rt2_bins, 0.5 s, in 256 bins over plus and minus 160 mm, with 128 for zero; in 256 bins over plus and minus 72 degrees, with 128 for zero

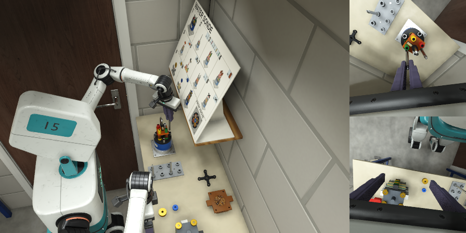R 295 -195 262, 0 0 -100, 0 100 0, 128. L 506 310 233, 13 12 -98, -67 74 0, 9. Base. Camera 280 -642 1254, 18 67 -72, 97 -25 1

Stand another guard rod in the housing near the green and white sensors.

0 128 128 128 128 128 128 0 128 128 114 128 128 128 255 128 128 128
